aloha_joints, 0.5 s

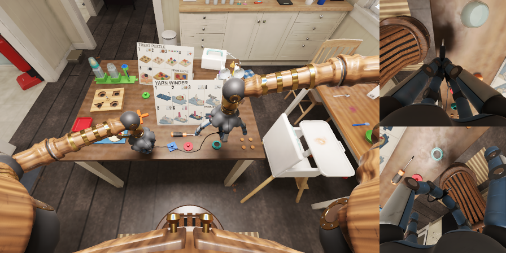R joints 45 93 -113 128 78 -70 -96, 506 -149 256, 0 0 -100, -100 -2 0, 6, tips 0 -13 163, 116 0 177, 0 12 163, -115 0 177. L joints 69 60 -117 118 -127 81 101, 495 231 90, -1 -7 -100, 73 68 -5, 0, tips 0 9 183, 12 -2 184, -1 -6 182, -12 2 182. Torso joints 588. Base. Head 0 57. Camera 107 0 938, 54 0 -84, 0 -100 0
[1.204, 1.043, -2.034, 2.055, -2.214, 1.407, 1.757, 0.00, 0.000, 0.009, 0.183, 0.012, -0.002, 0.184, -0.001, -0.006, 0.182, -0.012, 0.002, 0.182, 0.781, 1.620, -1.978, 2.228, 1.354, -1.219, -1.683, 0.03, 0.000, -0.013, 0.163, 0.116, 0.000, 0.177, 0.000, 0.012, 0.163, -0.115, 0.000, 0.177, 0.588, 0.000, 0.000, 0.000, 0.001, 0.999]

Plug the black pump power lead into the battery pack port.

[1.171, 1.058, -2.008, 2.087, -2.209, 1.463, 1.803, 0.00, 0.000, -0.012, 0.172, -0.016, 0.000, 0.168, 0.000, 0.017, 0.169, 0.012, 0.000, 0.167, 0.878, 1.522, -2.166, 2.135, 1.173, -1.104, -1.797, 0.00, 0.000, -0.008, 0.159, 0.117, 0.000, 0.177, 0.000, 0.007, 0.159, -0.116, 0.000, 0.176, 0.587, 0.000, 0.000, 0.000, -0.002, 0.999]
